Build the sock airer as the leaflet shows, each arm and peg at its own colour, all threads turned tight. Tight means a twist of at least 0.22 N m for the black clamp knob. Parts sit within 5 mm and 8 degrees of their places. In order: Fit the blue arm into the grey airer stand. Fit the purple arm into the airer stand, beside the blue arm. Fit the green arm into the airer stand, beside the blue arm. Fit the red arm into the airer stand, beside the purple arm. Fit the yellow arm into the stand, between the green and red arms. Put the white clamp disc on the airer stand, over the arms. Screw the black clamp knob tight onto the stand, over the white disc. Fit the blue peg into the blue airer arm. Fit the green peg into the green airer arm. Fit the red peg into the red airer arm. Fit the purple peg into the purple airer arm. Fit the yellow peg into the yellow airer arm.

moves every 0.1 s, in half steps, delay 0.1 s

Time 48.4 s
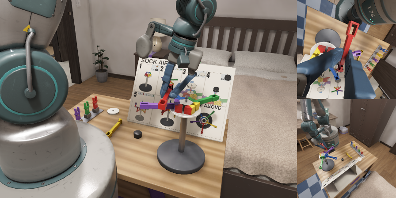C526 R516573395478597509408476532011e476442363

R547524471
R527528488
R512524498499500498500
R503516503
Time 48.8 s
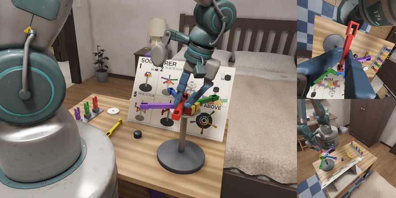C526 R522577390478597509409476534011e481444363

hold
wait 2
R501504504
R501506502
R501510502
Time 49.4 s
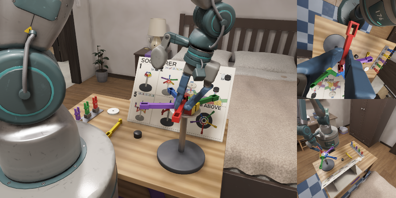C526 R522578390478597509409477535011e482444364

R501510502
R501510502
R501508502
R499508503
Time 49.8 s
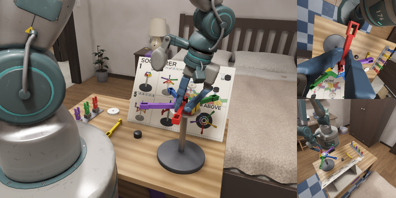C526 R522579390478597509409477535011e483445364

R500506504
R498506505
R498504505
hold
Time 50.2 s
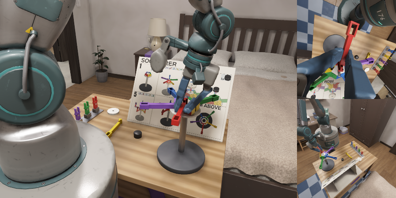C526 R522580390479597509409477535011e483445364

R500506504
R499508503
R501512502
R500502504
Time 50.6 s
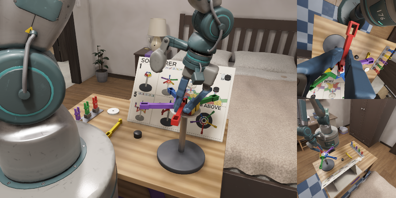C526 R522580390479597509409477534011e483445364

hold
hold
hold
hold
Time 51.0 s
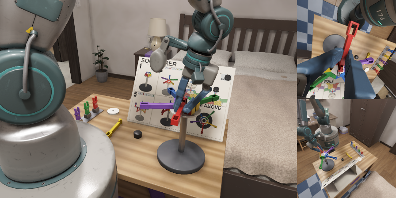C526 R522580390478597509409477535011e483445364

R501502502
hold
R500504500
R500504500
R500504500
R500504500
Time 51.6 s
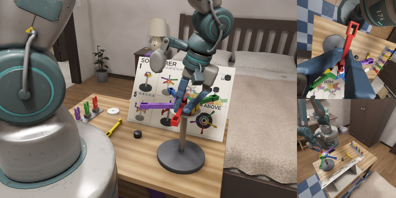C526 R521580390478597509409477535011e483445364

hold
R501508502
R501510502
R501512502
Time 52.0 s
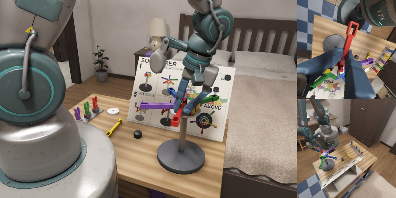C526 R522581390479597509409477534011e483445364

R499514503
R499514503
R501514502
R501514502
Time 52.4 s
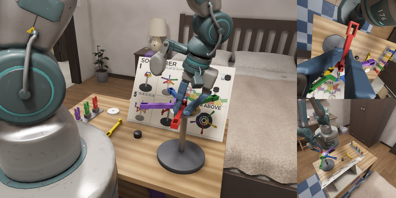C526 R522583390479597509409477534011e485446365

R501514502
R501514502
R501514502
R501514502
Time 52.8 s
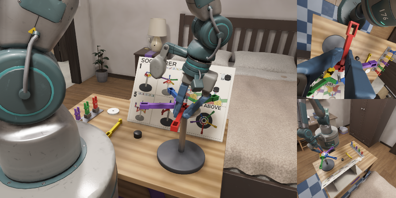C526 R522585390478597509409477534011e487447366

R501514502
R500512500
hold
R499502503
hold
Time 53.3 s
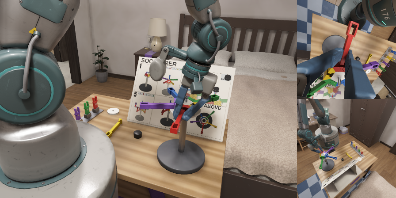C526 R522586390479597509409477535011e487447366

hold
R501504502
hold
hold
R501502502498500501512
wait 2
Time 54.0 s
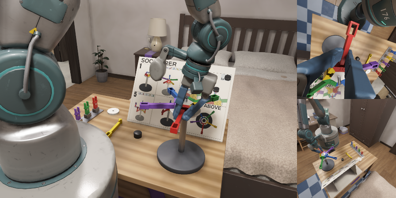C526 R521586390478597508409477535011e487447366

hold
hold
hold
R501498504
R499486503
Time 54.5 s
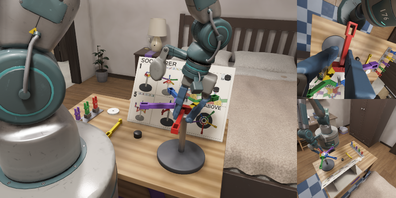C526 R521586390478597508409477535023e487447366

R496468506
R493448509
R484438521
R466442539
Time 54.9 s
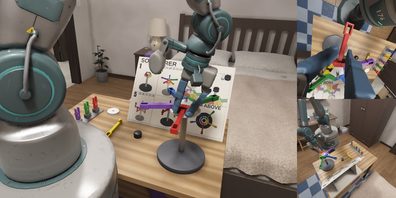C526 R520578391478597508409477535023e479443363

R443462563
R424488585
R410506599500500500500
R403514606
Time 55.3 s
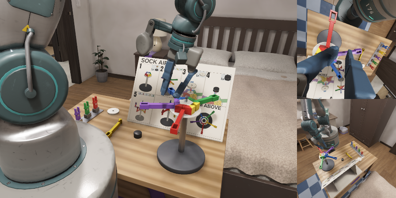C526 R508571404479597508409478535023e470441366

R406518602500500500500
R412522594
R420528588
R423540585
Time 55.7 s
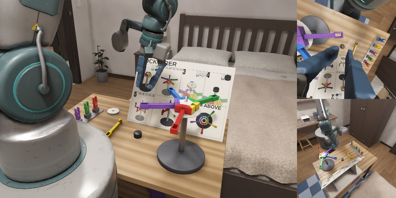C526 R489574423480598507409479535023e466442376

R427552584
R431566578500500500500
R440576568
R451584557
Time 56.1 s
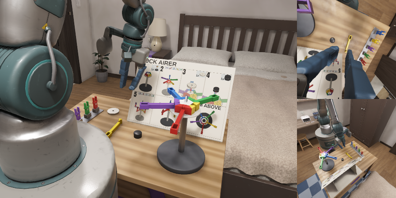C526 R475585439480598506409479535023e464449391

R461588545
R471596537
R479602529
R485610523
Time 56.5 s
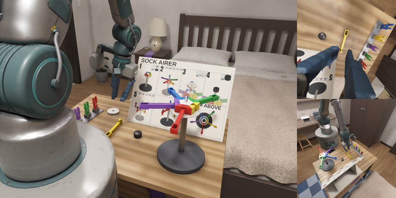C526 R467603447480598507409479535023e466460408

R492606518
R496590512
R499568509
R500544506
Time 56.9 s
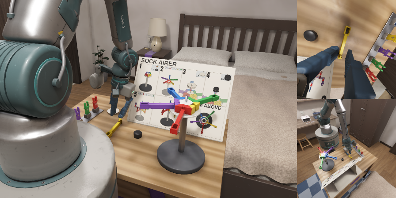C526 R465622449480598507409479535023e468473420

R501526508
hold
R500504506
hold
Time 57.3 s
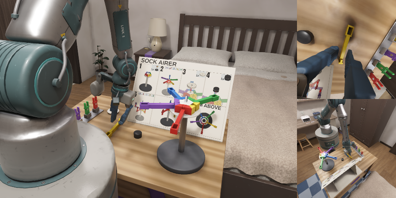C526 R465626449480598507409479535023e469476422

hold
R502510510
R501520513499500498500
R499530515
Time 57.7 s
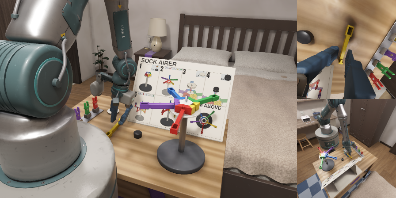C526 R465628450480598507409479535023e469477423

R497534514502500499500
R496532512
R499526509
R501518508
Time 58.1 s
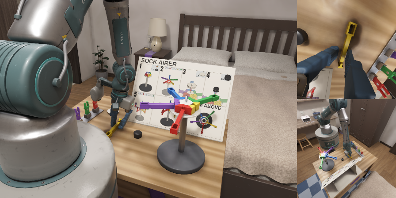C526 R464634451481598508409479535023e469482427

R503510507500500500477
R501504508
R501502508
hold
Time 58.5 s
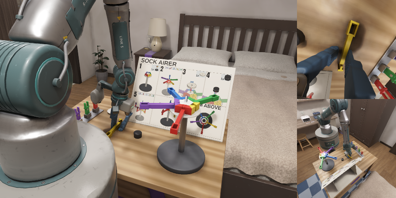C526 R464636451481598508408479534017e469483428

hold
hold
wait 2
R501498508
R501488508
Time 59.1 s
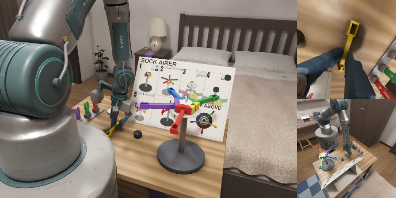C526 R464636451481598508409479535011e469483428

R502472506
R501446504497500499500
R501422502497498499500
R502394499498492501500
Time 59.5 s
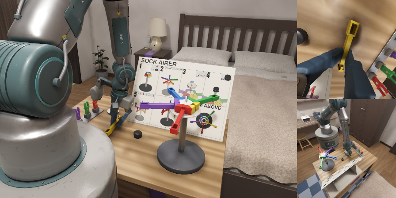C526 R464628451481598508408480535011e467475422

R504376494498484501500
R510368488498474501500
R513372481498466501500
R518384474499464502500
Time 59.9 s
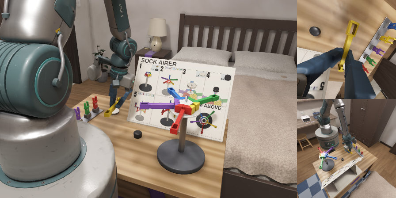C526 R465603449480598506405480522011e464457404

R524398469498464502500
R531418461496466501500
R537436453496468500500
R543458445498470500500
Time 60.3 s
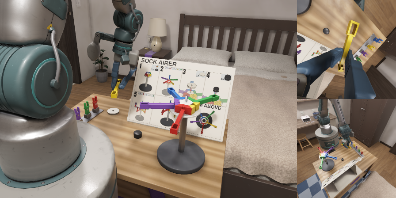C526 R471582441479598500402479499011e462447390

R552474436500470502500
R569482424498466502500
R587482413498460500500
R601482412498458500500
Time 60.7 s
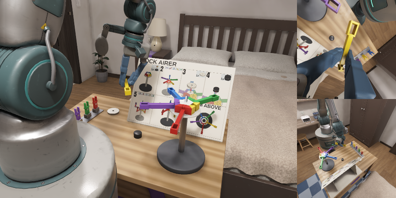C526 R482576426478597495405478477011e466444380

R609482416498456499500
R614482424496454499500
R619482431496454498500
R623482438496456498500
